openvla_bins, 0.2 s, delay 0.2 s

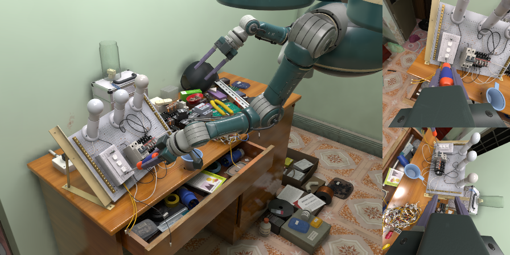R 40 -201 1272, -71 67 23, -69 -72 -2, 42. L -132 103 1071, -64 37 67, 30 -68 67, 25. Camera 909, 0 -86 -51

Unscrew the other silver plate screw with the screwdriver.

128 128 128 128 128 128 135 128 129 128 133 124 122 0
